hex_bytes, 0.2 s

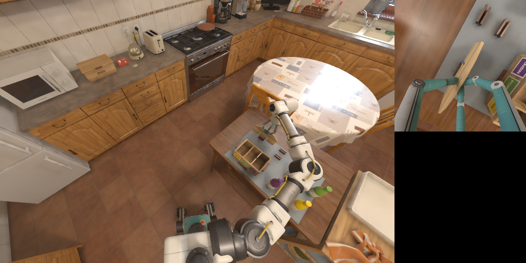R 529 856 546, 0 100 0, -75 0 -66, 1, tips 0 -10 198, 4 4 198, -5 4 198. Base. Camera 981, -1 84 54, 100 1 0

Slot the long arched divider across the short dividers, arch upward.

8519D76F3800800800F0C8008317F37E77E67F38257E57F3800800800
